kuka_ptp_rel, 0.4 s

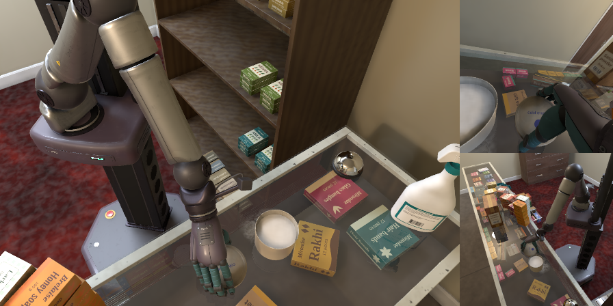R joints -72 40 -10 110 74 -18 -18, 341 456 16, -1 28 -96, 98 19 5, 96, tips 15 -13 123, 21 103 125, 4 105 125, -13 103 122, -28 99 105. Torso joints 741. Camera 640 510 760, -64 -11 -76, -17 99 0

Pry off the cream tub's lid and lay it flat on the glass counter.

PTP_REL {A1 -0.08, A2 -0.15, A3 -0.04, A4 0.08, A5 0.21, A6 0.01, A7 -0.19}
SET_thumb({thumb_x -0.1, thumb_y -12.3, thumb_z -6.0})
SET_index({index_x 0.0, index_y 11.9, index_z -5.3})
SET_middle({middle_x -0.1, middle_y 11.4, middle_z -5.1})
SET_ring({ring_x 0.1, ring_y 10.4, ring_z -2.9})
SET_little({little_x 1.0, little_y 6.9, little_z -4.4})
